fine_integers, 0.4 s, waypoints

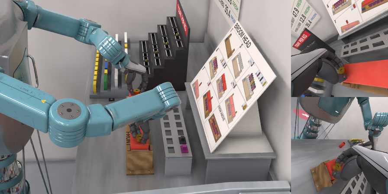R 511 -159 124, 0 0 -100, -48 88 0, 25, tips 15 27 125, 24 67 125, 7 67 125. L 508 128 126, 0 0 -100, -81 -58 0, 24, tips 15 -27 124, 24 -66 126, 6 -67 125. Base. Camera 461 -1185 899, 5 85 -52, 100 -5 2
51087,-15879,12434,-7752,30425,14,2482,1506,2699,12457,2415,6710,12539,661,6653,12541,50830,12785,12644,-27905,14336,36,2447,1534,-2715,12444,2388,-6638,12551,638,-6686,12484,0,0,0

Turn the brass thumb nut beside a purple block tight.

50977,-15796,12533,-6943,30620,12,482,1505,3299,12457,2416,6210,12539,661,6154,12541,50792,12816,12603,-27603,15039,34,470,1534,-3215,12444,2388,-6138,12551,639,-6385,12503,1,7,0
